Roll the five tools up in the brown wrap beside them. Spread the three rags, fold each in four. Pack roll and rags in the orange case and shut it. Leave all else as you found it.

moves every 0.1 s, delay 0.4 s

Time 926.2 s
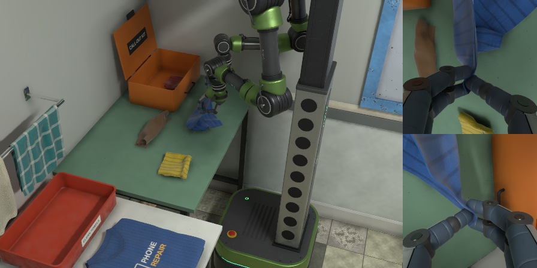C538 R517816758453586520421449534000t500495642i512505645m488504645e614755760 L509816707455587520580549465000t500503641i512494644m488494644e570754633

R493483490502484503500 L512483490500484501500
R493484489502484502500 L512484490500484501500
R492484488502484503500 L512484489501484501500
R492485487503484503500 L512485489501484501500
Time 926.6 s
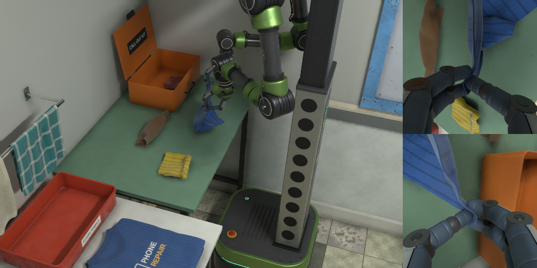C538 R515809756444582512419443517000t500495642i512504645m488504645e617754761 L513809703448585511583553483000t500503641i512494644m488495644e571752626

R491485486503483503500 L513485489501483501500i500510495
R490485485504483503500 L513485489501483501500
R490485484504483503500 L513486489501483501500
R490486483504483504500 L513486490502483501500
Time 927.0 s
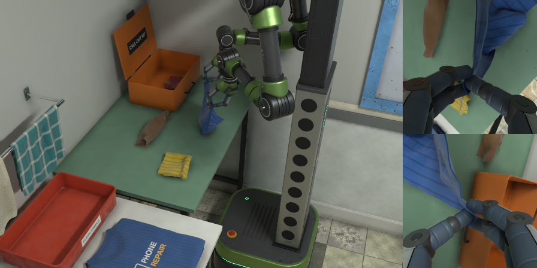C538 R512804751440580503420440499000t500495642i512504645m488504645e616755762 L517804699446584501584554500000t500503641i512494644m488495644e571750622

R490487483504483504500 L513487491502482501500
R490488483505483504500 L514487492502482502500
R491489484506483503500 L514489493502483502500
R491489484506484503500 L514490494502484501500
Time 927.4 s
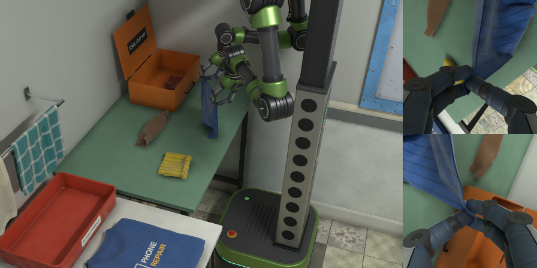C538 R508798746438578494424438480000t500495642i512504645m488504645e614755763 L522798695446584490582555518000t500503641i512494644m488495644e569749617

R491490484505485503500 L513491496503484501500
R491491484505486503500 L513491497503485501500
R491492485505486502500 L513492499503486501500
R491493486506486502500 L512493500503486501500
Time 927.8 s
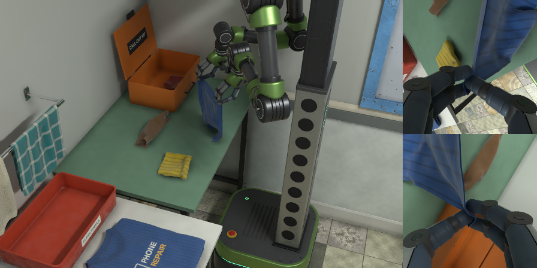C538 R504794739437576485435437458000t500495642i512504645m488504645e609756763 L527794691448583480574556538000t500503641i512494644m488495644e565747613

R492494486506487501500 L512493501503486501500
R493494486506487501500 L512494502503486500500
R493493486506487501500 L511494503503487500500
R493494486507487501500 L511494504503487500500
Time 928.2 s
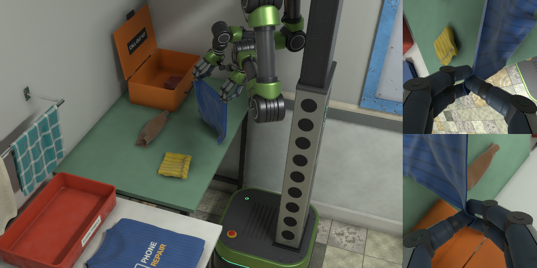C538 R501791734438575479443438445000t500495642i512504645m488504645e606757763 L531791690451583475566555551000t500503641i512494644m488495644e562747612

R493495485507488501500 L511494505504487500500
R494495485507488501500 L510495505504487501500
R494495486507488501500 L509496505504487501500
R495495486507488501500 L509496505504487500500
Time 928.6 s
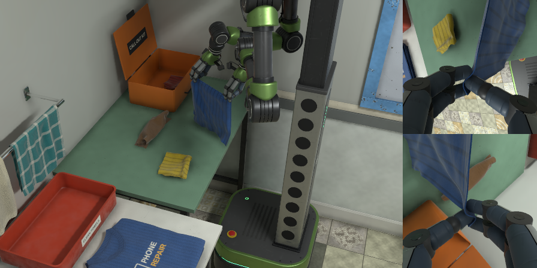C538 R498789729441576475454442432000t500495642i512504645m488504645e601757762 L535789691455584470556553564000t500503641i512494644m488495644e558747612

R496496487507489500500 L509496506505487500500
R496497487507490500500 L508497507505488500500
R497497487507490500500 L507498507505488501500
R497497487507490501500 L507498507504489501500
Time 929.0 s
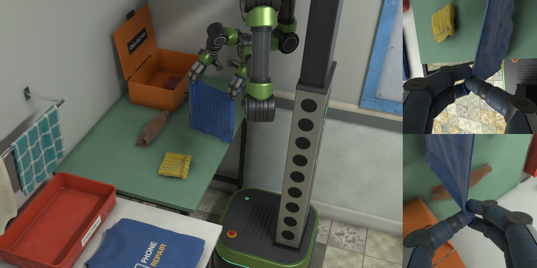C538 R495787723444578473467449420000t500496642i512504645m488504645e595758760 L539787693460586467543549576000t500503641i512494644m488495644e555748614

R498498488507490501500 L507498507504489500500
R498499490506491500500 L506498507504490500500
R499499493504494500500 L504499505
hold
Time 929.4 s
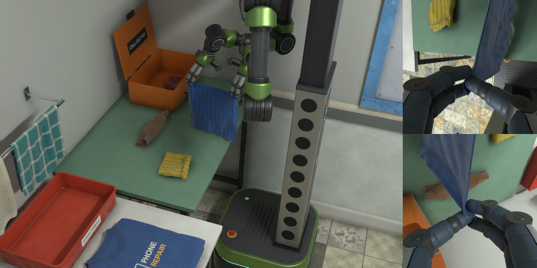C538 R494786719447581473476456414000t500496642i512504645m488504645e592758759 L541787695464587467532545583000t500503641i512494644m488495644e553749615

L501500501501499500500
hold
hold
hold
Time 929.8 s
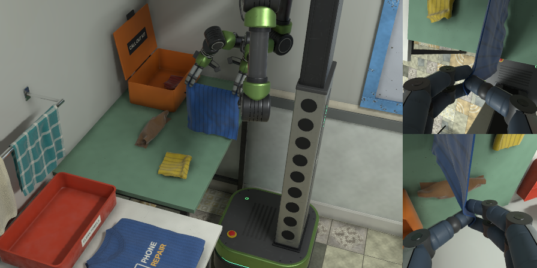C538 R493786715450582474485462409000t500496642i512504645m488504645e589758757 L542786697468589467524542588000t500503641i512494644m488495644e552750617

hold
hold
hold
hold
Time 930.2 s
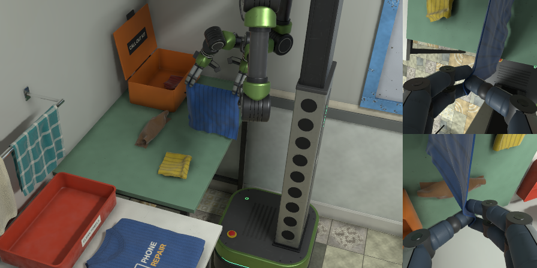C538 R493786715450582474485462409000t500496642i512504645m488504645e589758757 L542786697468589467523541588000t500503641i512494644m488495644e552749616

hold
hold
hold
hold
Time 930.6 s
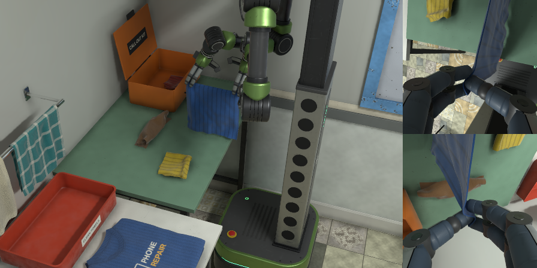C538 R493786715450582474485462409000t500496642i512504645m488504645e589758757 L542786697468589467523541588000t500503641i512494644m488495644e552749616

hold
hold
hold
hold
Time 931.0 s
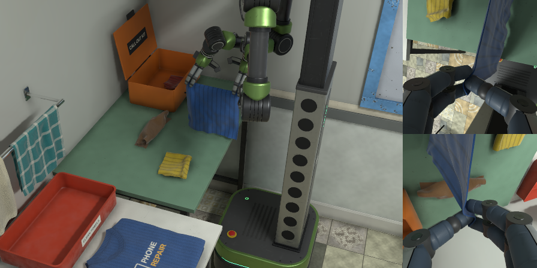C538 R493786715450582474485462409000t500496642i512504645m488504645e589758757 L542786697468589467523541588000t500503641i512494644m488495644e552749616

hold
hold
hold
hold
R500502498 L500502498
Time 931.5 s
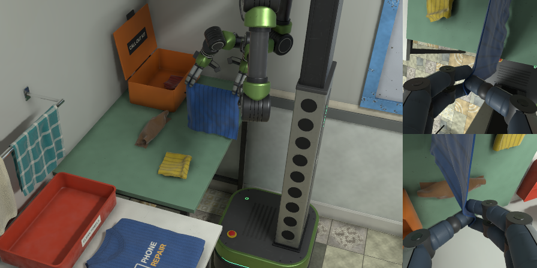C538 R493786715450582474485462409000t500496642i512504645m488504645e589758757 L542786697468589467523541588000t500503641i512494644m488495644e552749616

R499505495 L499505495499500500500
R498508492500500499500 L498508492
R497509491 L498509490499500499500
R497509489499499499500 L498509489
R497508489499499499500 L497509489500500498500
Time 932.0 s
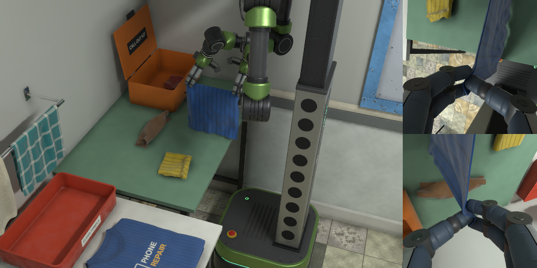C538 R493787715450582474485462409000t500496642i512504645m488504645e589758757 L542787696468589467523541588000t500503641i512494644m488495644e552749615

R496507488499500498500 L496508488
R496507487 L496508488500500498500
R496508486499500498500 L496507486
R496508485 L496508485499500498500
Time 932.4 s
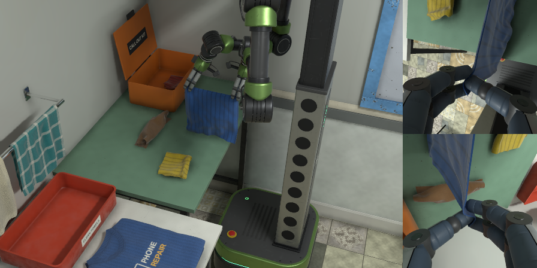C538 R492790711451583473485462409000t500496642i512504645m488504645e588758755 L541790693469589466524542588000t500503641i512494644m488495644e553748612

R495508486499500498500 L496508485
R495508486499500498500 L495509485499500499500
R495509486499500498500 L496509485499500499500
R496510485499500497500 L495510485
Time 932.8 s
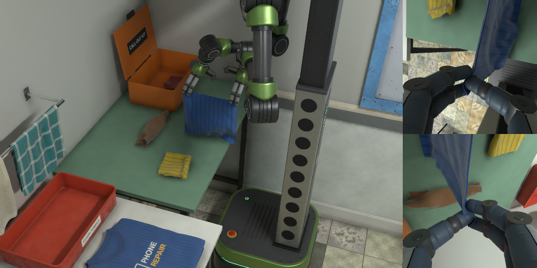C538 R490793707453584473484461409000t500496642i512504645m488504645e584757753 L539793688471589466525541588000t500503641i512494644m488495644e557745607

R495510485499500497500 L496511486500500498500
R495510486499500497500 L496511486500500498500
R495511486499500497500 L496511486
R496511486499500497500 L496511486499500499500
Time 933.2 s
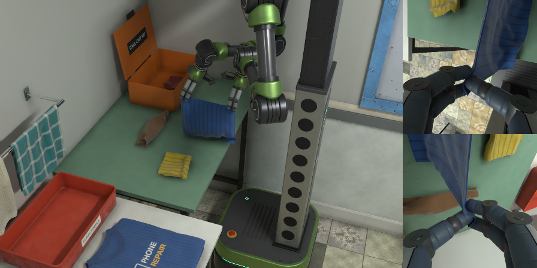C538 R488796701455584472483461410000t500496642i512504644m488504645e580757750 L537796683472589465525542587000t500503641i512494644m488495644e562742603

R496511486498499497500 L496512486499500499500
R496511487 L496512486
R496512487499500497500 L496512487499500499500
R496512488499500497500 L496512487
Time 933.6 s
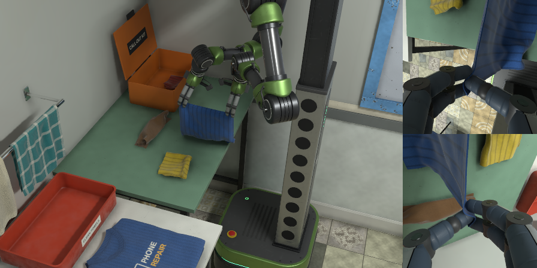C538 R486800696458586471481460410000t500496642i512504644m488504645e576756747 L535800678474590465526542587000t500503641i512494644m488495644e571739600

R496512488499500497500 L496512488500500498500
R496512489499500497500 L496512488500500498500
R497512489499500497500 L496512490
R497511490 L497512490499500499500
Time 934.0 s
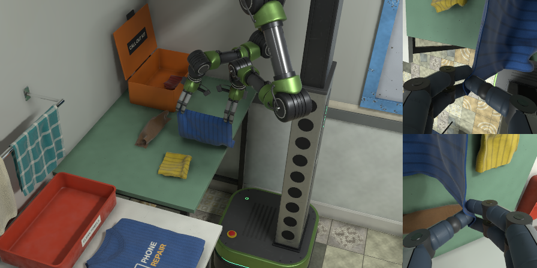C538 R484805691461587470480460411000t500496642i512504644m488504645e572754744 L534805673476590464527542587000t500503641i512494644m488495644e580736601

R497511491499500498500 L497512491
R497511492499500498500 L498512492499500499500
R498512493499500498500 L498512492
R498511493499500498500 L498511493500500499500
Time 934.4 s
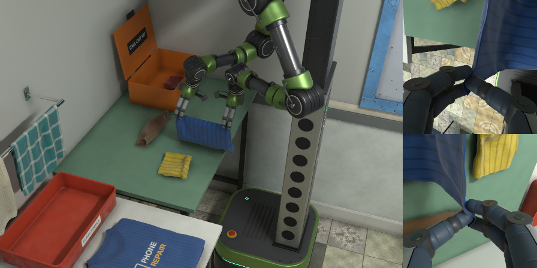C538 R482810686464588469478460411000t500496642i512504644m488504645e567752740 L532810668478590463528542586000t500503641i512494644m488495644e593735608

R499510494 L499511494
R499510496499500499500 L499510496
R500507498
L500503499
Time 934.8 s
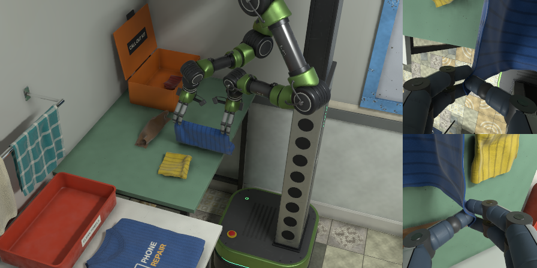C538 R481814683466588468477459412000t500496642i512504644m488504645e565751738 L531814665479590463528542586000t500503641i512494644m488495644e597735612

hold
hold
hold
hold
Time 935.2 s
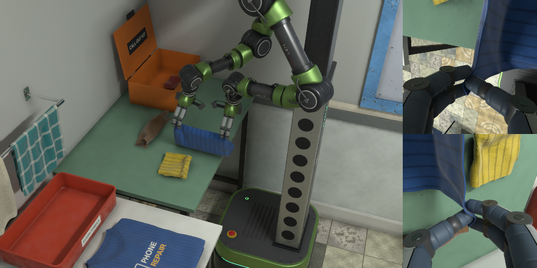C538 R481817682467589467477459412000t500496642i512504644m488504645e563750736 L530817663479591463529542586000t500503641i512494644m488495644e601736617

L501499501
L501499502
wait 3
R502501505499500499500 L502500505499500499500
R503502508 L503502508498500499500
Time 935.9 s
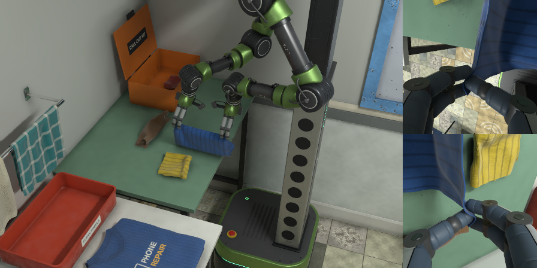C538 R481817682467589467477459412000t500496642i512504644m488504645e563750736 L530817663479591463529542586000t500503641i512494644m488495644e601735617

R504503511498500499500 L504503511
R505504512 L505504512498500500500
R505505514498500499500 L506505513498500500500
R505505514498499499500 L506506514498500500500
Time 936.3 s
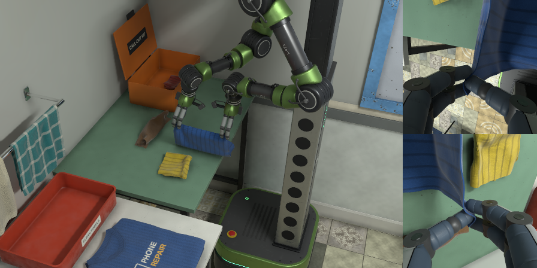C538 R481817682468589467477458412000t500496642i512504644m488504645e563750737 L530817664479590463529542586000t500503641i512494644m488495644e600736616

R506505515497499499500 L506506515498499500500
R506506515497499499500 L506506515498499500500
R506507516497500498500 L506507515498500500500
R506508515497500498500 L506507515498500500500
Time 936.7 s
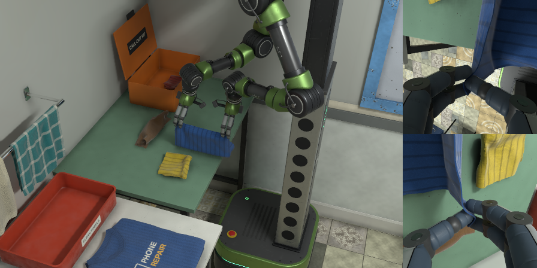C538 R482818686469588465476457413000t500496642i512504644m488504645e565752740 L531818667480590460529544585000t500503641i512494644m488495644e591738610

R506508516497500498500 L506508515497500500500
R506508515496500498500 L507508516
R506509516497500498500 L507509516497500500500
R506509515497500498500 L506509516
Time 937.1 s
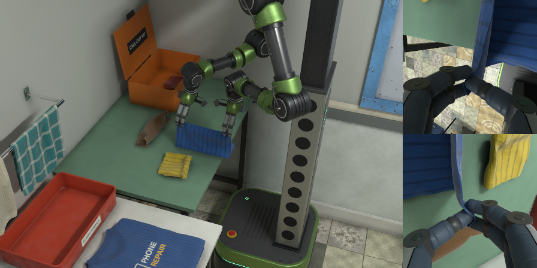C538 R484821691471588462476455414000t500496642i512504644m488504645e568753743 L533821672480589458528546584000t500503641i512494644m488495644e580741608

R506510515497499498500 L506510515498500500500
R506511515497500498500 L506511514498500500500
R506512514497500498500 L506512514498500500500
R505512513 L506512513
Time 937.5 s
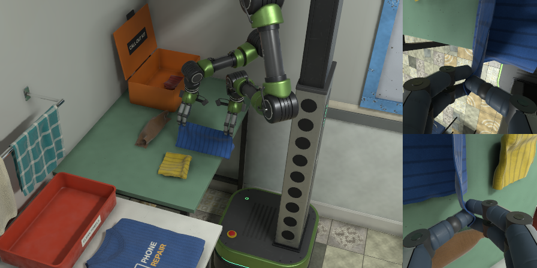C538 R486824696473587458475452416000t500496642i512504644m488504645e571755746 L535824677480587455528549583000t500503641i512494644m488495644e571745610

R505513513498500499500 L505512513499499499500
R505512512498500499500 L505513512499500499500
R505512511498500498500 L505513511498500499500
R504512509498499498500 L505513509
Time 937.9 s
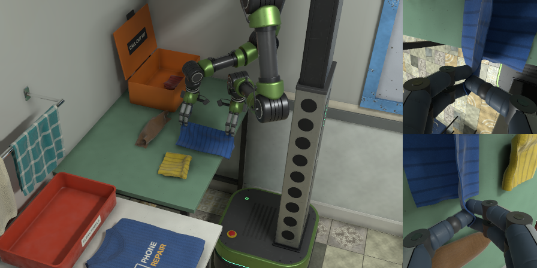C538 R487828701475586455474449418000t500496642i512504644m488504645e573755749 L537828682480586453528551581000t500503641i512494644m488495644e565748614

R503513508498500498500 L504512508
R503512508498500498500 L503512507499500500500
R503512507498500498500 L503512507
R503512506 L503512506499500500500
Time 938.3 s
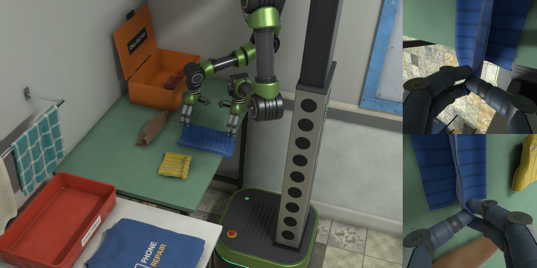C538 R489832705477585453473448419000t500496642i512504644m488504645e574756751 L539832687480585451529552580000t500503641i512494644m488495644e561750619

R502511505499500498500 L503512506499500499500
R502510504499500498500 L502511504
R502507503 L502507503
hold
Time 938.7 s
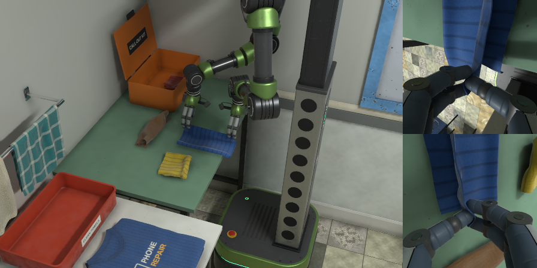C538 R490837708479584450472446420000t500496642i512504644m488504645e574756751 L539837689480584450529554579000t500503641i512494644m488495644e560752623

hold
hold
hold
hold
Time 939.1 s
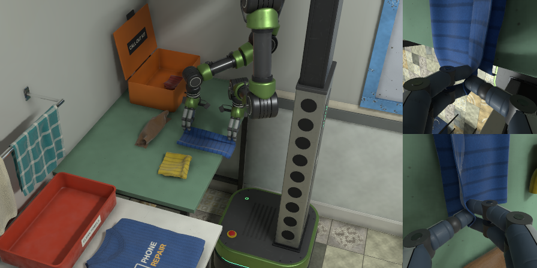C538 R490841709481584449471446421000t500496642i512504644m488504645e572755751 L540841691481584449529554579000t500503641i512494644m488495644e559753626

R501499500 L501499499
R501498499t500513493 L500499499499500501500i500510496
R500498499499500500500t500508496i500493496m500493496 L500498499t500494497i500507497m500506497
R500497498t500498501i500503500m500503500 L500497499t500504502i500499501m500498501
R500497498t500490503i500509502m500509502 L500497499t500511504i500493502m500492502
R500497498t500489504i500509502m500509502 L500497498t500513504i500491502m500490502
R500497498t500488503i500510502m500510501 L500497498499500500500t500511503i500491502m500491502
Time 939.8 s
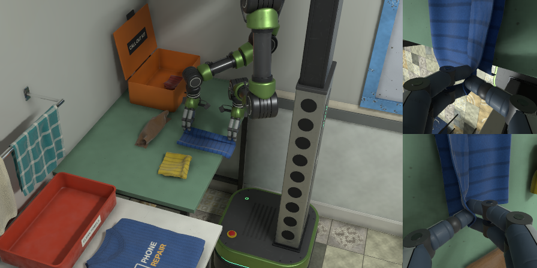C538 R490841709481584449471446421000t500496642i512504644m488504645e572755751 L540841691481584449529554579000t500503641i512494644m488495644e559753626

R500497498499500501500t500494501i500506501m500506500 L500496498i500494501
R501497499t500495500i500505500m500505500 Lt500504500i500496500m500496500
R501498499i500504500m500504500 L500497499t500503500i500496500m500496500
R501498500499500500500t500491500i500509500m500509500 L501498500499500501500t500506500i500494500m500493500
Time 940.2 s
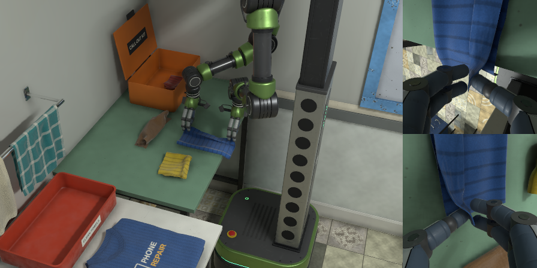C538 R490840708481584448471445422005t500488645i512511646m488510646e572755751 L540840690481584449529555578006t500512644i512489646m488489646e559753626

R501498501t500497500i500504500m500504500 Lt500504500i500496500m500496500
R502498503498500501500t500490500i500510500m500510500 L502499502498500501500t500510500i500491500m500491500
R503498505t500497500i500504500m500504500 L502499504t500503500i500497500m500497500
R503498506t500492500i500509500m500509500 L502499505t500508500i500491500m500492500
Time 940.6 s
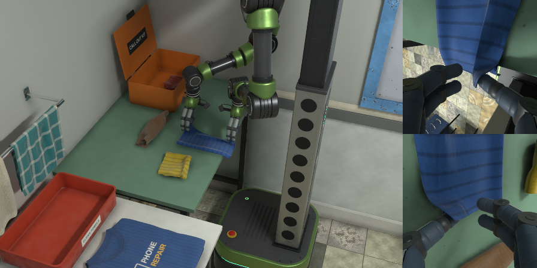C538 R490839708481583448471444422020t500481646i512517647m488518646e573755751 L539839690481583448529555578020t500519645i512482647m488482647e559753626

R503497506499500500500t500497500i500503500m500503500 L503499506499500500500t500503500i500496500m500496500
R503497505t500493500i500507500m500507500 L503498506t500507500i500492500m500492500
R503497506499500500500t500497500i500503500m500503500 L503497507499500500500t500503500i500497500m500497500
R503496506t500494500i500506500m500506500 L503496507t500506500i500494500m500494500
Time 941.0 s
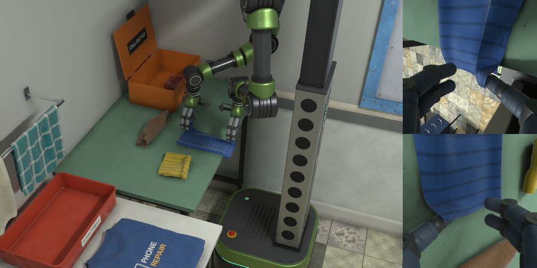C538 R490839709480582446471443423037t500472646i512527647m488527647e574756752 L540839690480582446529557577035t500527646i512475647m488475647e558753627

R504495507t500497500i500503500m500503500 L504495507t500503500i500497500m500497500
R504492507t500495500i500505500m500505500 L504493507t500505500i500495500m500495500
R504490507501500500500 L504491507
R503487506t500497500i500503500m500504500 L503487507501500500500t500504500i500496500m500496500
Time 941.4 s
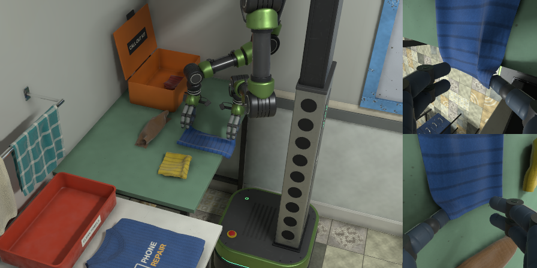C538 R491838710480581446472442424049t500466646i512532647m488532647e575756753 L540838692480582446529558576048t500533646i512468647m488468647e558754629

R503484506502500500500i500502500m500502500 L503484506502500500500
R502480505502500499500 L503480505
R502478503503500499500 L503478503502500499500
R501479502 L502479502502500499500
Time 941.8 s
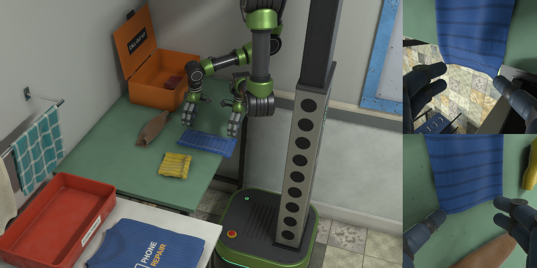C538 R492836713480581446471442424058t500462646i512537647m488537647e578756754 L541836695480581446529558576057t500538646i512464647m488464647e557754630

R502484501 L501483501
R501490500501500500500 L501489501501499500500
R501495500
hold
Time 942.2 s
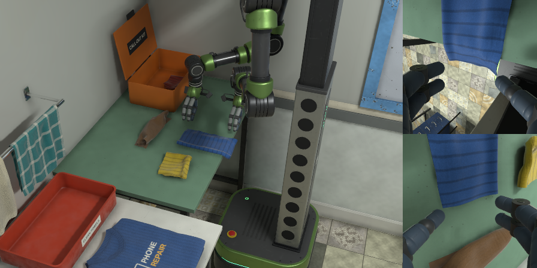C538 R493829715481583448471444422061t500460646i512538647m488539647e579757755 L542830697480583447529556578061t500540646i512461647m488462647e557754629

hold
hold
hold
hold
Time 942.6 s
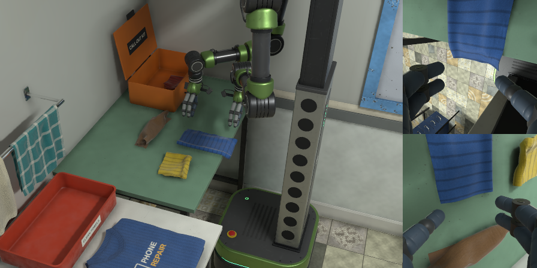C538 R493825715481584449471446421061t500460646i512539647m488539647e580757755 L542825697481584449529555579061t500540646i512461647m488461647e557754628

hold
R501500499
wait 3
Rt500496500i500504500m500504500 L498496494501502500500
Rt500492500i500508500m500508500 L496493488501504500500
L494490483501506500500
R501498501i500505500m500505500 L493489482501507500500
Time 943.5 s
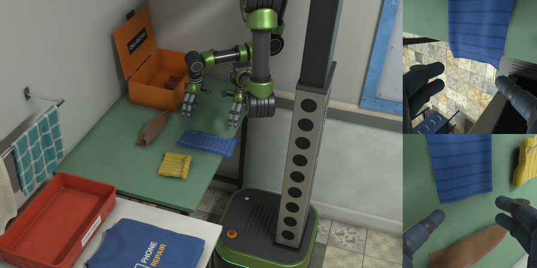C538 R493825715481584449471446421061t500460646i512539647m488539647e580757755 L542825697481584449529555579061t500540646i512461647m488461647e557754628

R502494505 L491488482501508499500
R502489511500502500500t500499500 L490489482501508499500
R503486514500503500500 L489489482501509500500
R504486515500504500500 L489489482501510500500
